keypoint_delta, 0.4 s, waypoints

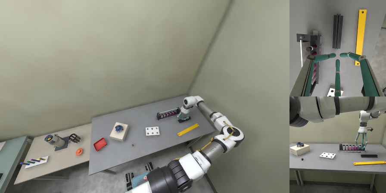R 391 957 525, 1 100 -2, -11 -2 -99, 16, tips 0 -14 199, 13 8 199, -12 7 199. Base. Camera 1061, 0 75 66, 100 1 0

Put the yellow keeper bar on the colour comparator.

R589529407477500506518502504t500499500i500500500 B500500500
